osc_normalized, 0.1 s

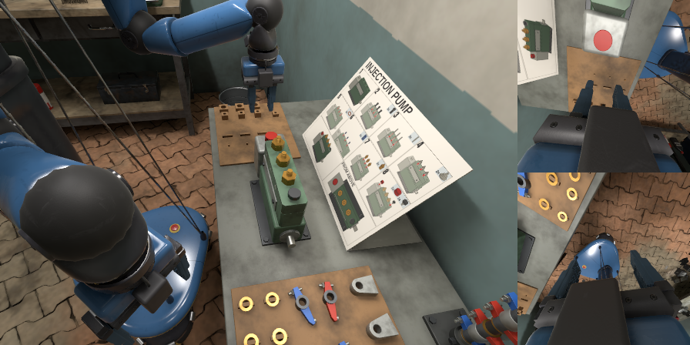R 332 -360 181, 0 0 -100, -50 -87 0, 94. L 454 134 182, 0 -1 -100, -97 -23 0, 38. Base. Camera 476 -474 590, -2 67 -74, 100 7 3

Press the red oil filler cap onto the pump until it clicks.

[0.000, 0.000, 0.000, 0.000, 0.000, 0.000, -1.00, -0.053, 0.122, 0.009, 0.000, 0.000, 0.000, 0.19, 0.000, 0.000, 0.000]
